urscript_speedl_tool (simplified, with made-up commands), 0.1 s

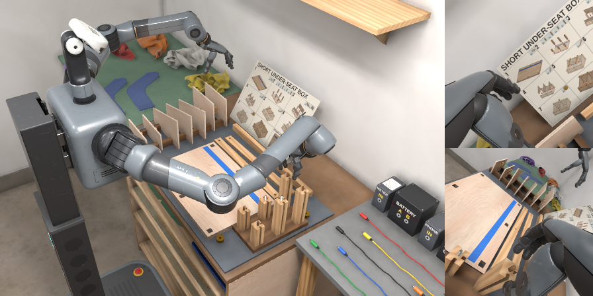R 233 986 1114, 0 100 1, -53 -1 85, 46, tips 17 15 123, 26 78 125, 6 78 124, -13 41 67. L -11 907 1691, 0 100 0, -89 0 -45, 96, tips 17 13 122, 29 -106 123, 6 -107 125, -18 -107 121. Base. Camera 1196, 0 62 78, 100 -1 0

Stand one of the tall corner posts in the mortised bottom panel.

right: speedl(in_tool([0.000, 0.001, 0.017, 0.00, 0.00, -0.05]), a=5)
right: rq_move(133)
right: set_thumb([0.000, 0.000, 0.000])
right: set_index([0.000, 0.000, 0.000])
right: set_middle([0.000, 0.000, 0.000])
right: set_ring([0.000, 0.000, 0.000])
left: speedl(in_tool([0.000, 0.000, 0.000, 0.00, 0.00, 0.00]), a=5)
left: rq_move(0)
left: set_thumb([0.000, 0.000, 0.000])
left: set_index([0.000, 0.000, 0.000])
left: set_middle([0.000, 0.000, 0.000])
left: set_ring([0.000, 0.000, 0.000])
set_base([0.000, 0.000, 0.00])
